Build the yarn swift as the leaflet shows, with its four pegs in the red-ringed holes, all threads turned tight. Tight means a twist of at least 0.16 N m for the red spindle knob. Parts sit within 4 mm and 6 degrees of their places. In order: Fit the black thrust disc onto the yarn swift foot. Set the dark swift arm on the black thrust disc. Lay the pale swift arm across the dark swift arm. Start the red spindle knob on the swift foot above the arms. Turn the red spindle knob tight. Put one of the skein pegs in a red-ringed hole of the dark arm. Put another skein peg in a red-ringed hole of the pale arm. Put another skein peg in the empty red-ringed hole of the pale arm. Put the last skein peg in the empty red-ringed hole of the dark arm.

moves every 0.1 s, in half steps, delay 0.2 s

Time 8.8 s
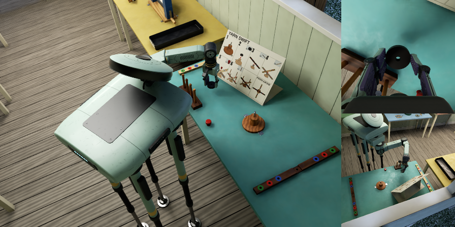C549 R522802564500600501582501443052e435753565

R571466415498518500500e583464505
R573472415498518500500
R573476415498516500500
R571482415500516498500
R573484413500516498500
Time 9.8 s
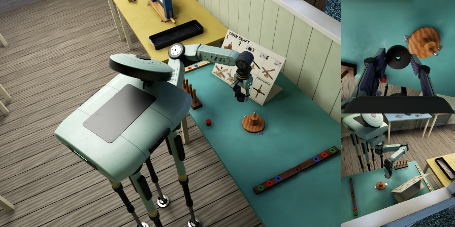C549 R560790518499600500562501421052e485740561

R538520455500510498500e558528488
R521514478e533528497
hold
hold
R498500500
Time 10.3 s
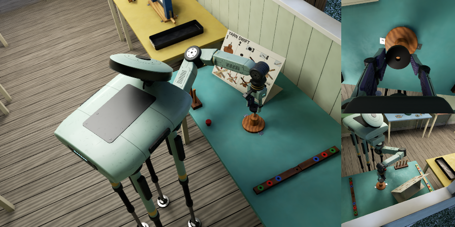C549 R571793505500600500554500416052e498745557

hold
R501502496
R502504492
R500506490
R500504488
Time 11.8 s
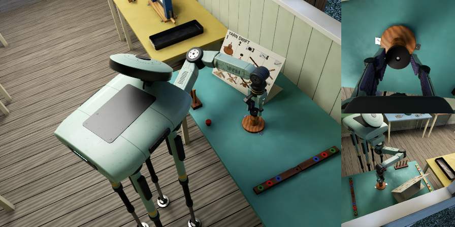C549 R571798502500600500554500416052e500747557

R500512500
R500510500
R500510500
R500512500
R500512500
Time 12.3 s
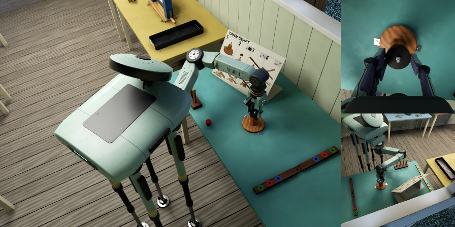C549 R571801502500600500554500416052e500748558

R500512500
R500512500
R500512500
R500510500
R500510500
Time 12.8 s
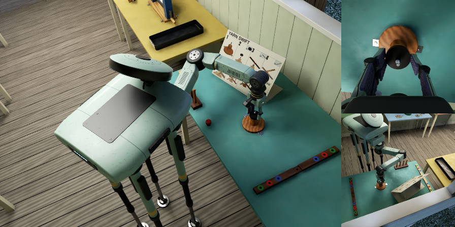C549 R571805502500600500554500416052e500750558

hold
R500504500
hold
hold
R500500500
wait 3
R500500500500500500514
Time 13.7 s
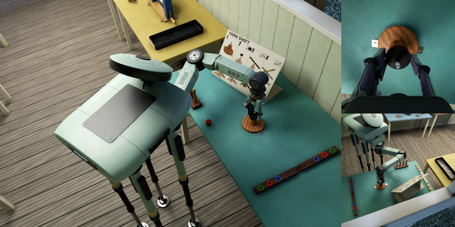C549 R571806502500600500554500416052e500750558

hold
hold
hold
hold
hold
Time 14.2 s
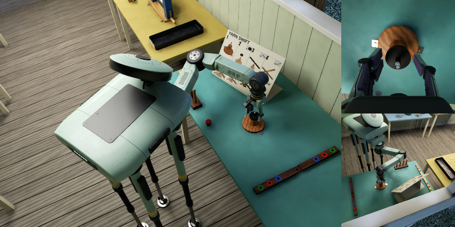C549 R571806502500600500554500416066e500750558

R500474500
R501450496500500500486
R510436480500502500500
R520442461500504500500
R536462434500504500500
R546484416500504500500
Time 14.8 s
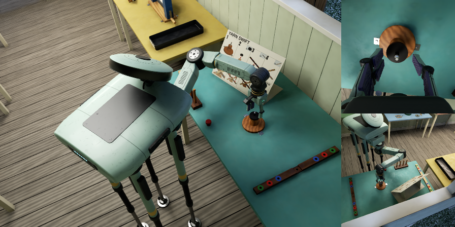C549 R572796499500600500554500416055e503745554

R551504402500504500500
R551516400500504500500
R551526402500504500500
R553530405500504500500
R552532407500504498500
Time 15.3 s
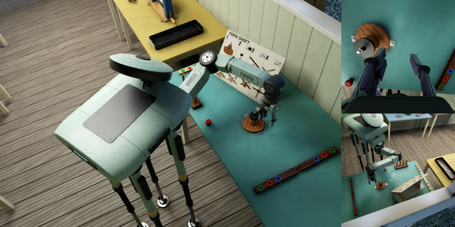C549 R585794476499600500550501414052e524744537

R550534408498504498500
R544534417498504498500
R537530428498504498500
R533526438
R532526443500504498500
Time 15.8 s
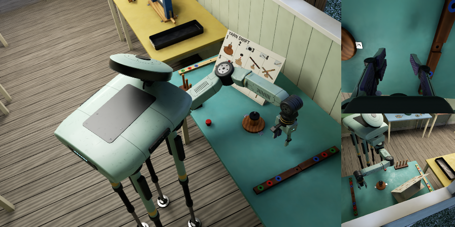C549 R597803453499600500547501412052e538749518

R530528445
R530526445
R530528445498502498500
R529528447498504500500
R526532454
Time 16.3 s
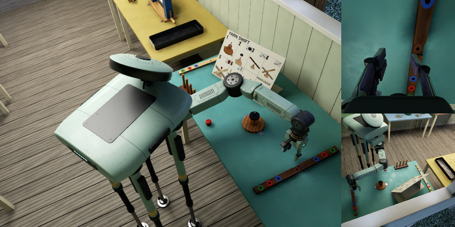C549 R605809437499600501545501411052e545754502

R520530463500502498500
R511520478
R504506493
hold
hold
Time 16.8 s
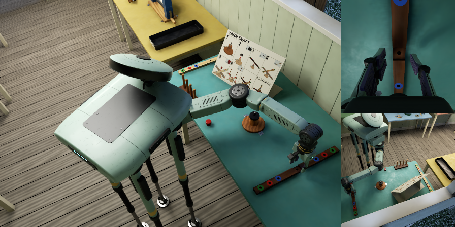C549 R610816428500600500543501410052e548758493

R498516498
R498532498500502500500
R500538498
R500530500
R498518500
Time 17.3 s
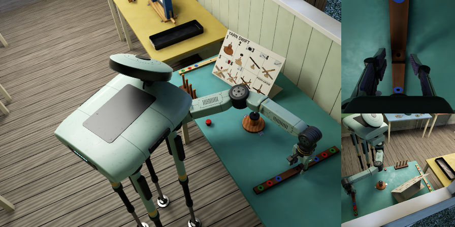C549 R610821427500600500542500409052e548761493

hold
hold
R500500500498500500467
hold
R500500500500500500500
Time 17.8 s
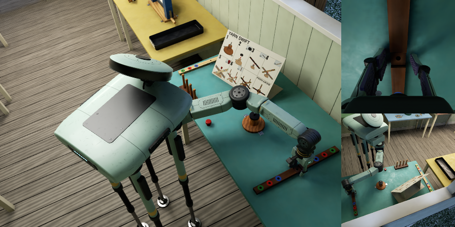C549 R610823427500600500542500409051e549762494

hold
hold
hold
hold
hold
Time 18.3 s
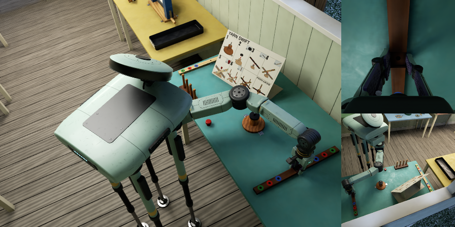C549 R610823427500600500542500409032e549762494

hold
hold
R500472500500494500500
R500442502500488500500
R496412509500476500500
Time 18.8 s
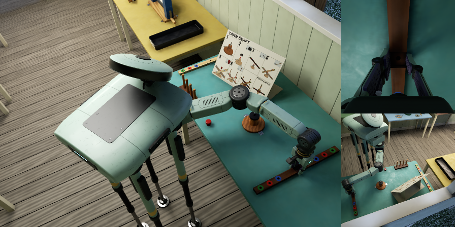C549 R610822427500600500544500410032e548761494

R490402518500468500500
R483400533500462500500
R476406544500462500500
R472418557500462502500
R466424566500460502500e463446558
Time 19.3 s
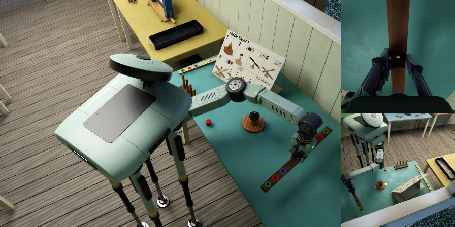C549 R607798434501600500567499426032e544748499

R460434573500462502500
R457440581502462502500
R456452583502462502500e463486572
R455456587500460502500e457492577
R455460591500460502500e450486575
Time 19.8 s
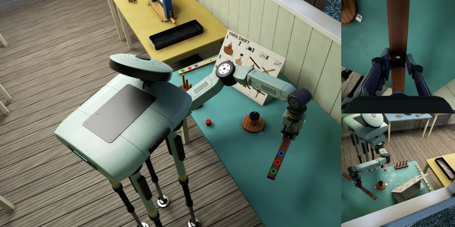C549 R597781453501600500589499455032e534738516

R452464592500460502500
R452472592502462502500
R452480592502462502500e445506568
R452486594500462500500e445516570
R452498594500462502500
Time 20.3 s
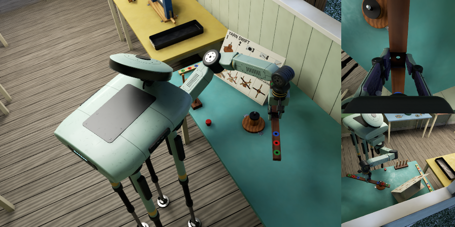C549 R584772477500600500599500489032e519734536

R453516590500462502500
R456538583500462502500
R465566568500460502500
R478584546500462502500
R489578522502470500500
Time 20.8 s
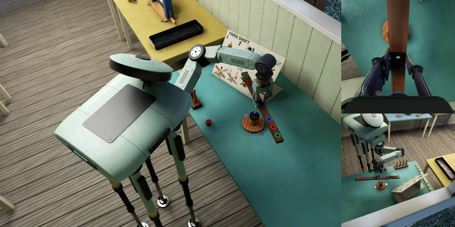C549 R573780499500600499597500525032e502738552

R494560509502478500500
R497530504500488500500
R500510502
hold
hold
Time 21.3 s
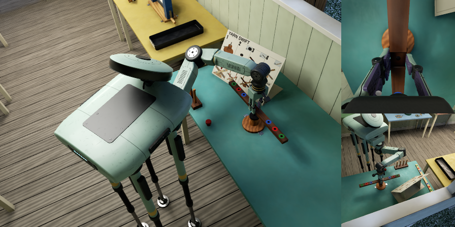C549 R571793502500600500591500542032e499743556

hold
R500502498
R500508498
R500512498
R500512500
R500510500
R500510500
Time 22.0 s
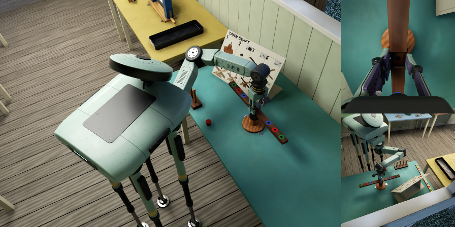C549 R571795502500600500591500541032e499743556

R500510500
R500510500
R498510500
R498512500
R500512500
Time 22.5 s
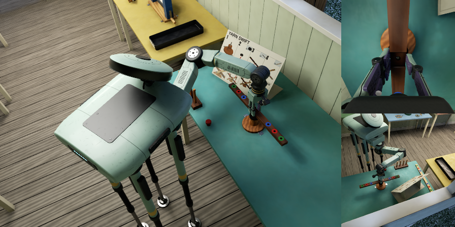C549 R571798502500600500591500541032e500745557

R500512500
R500510500
R500510500
R500510500
R500510500
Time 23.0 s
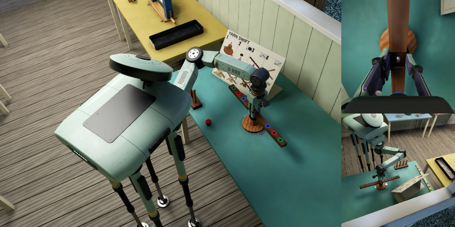C549 R571801502500600500591500541032e500746557

R500510500
hold
hold
R500502500500500500513
hold
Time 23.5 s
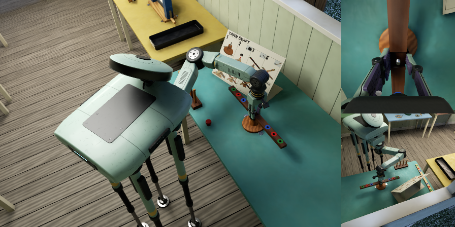C549 R571803502500600500591500541032e500747557

hold
hold
hold
hold
hold
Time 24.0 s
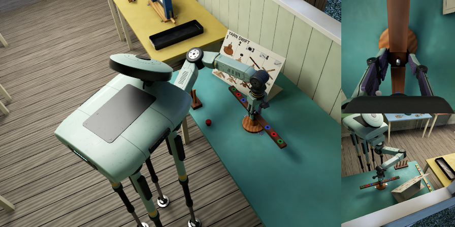C549 R571803502500600500591500541045e500747557

hold
R500476500500498500500
R497450504500494500507
R490436520500488500500
R477440540500480500500
R464452566500472500500
R452464584500470500500
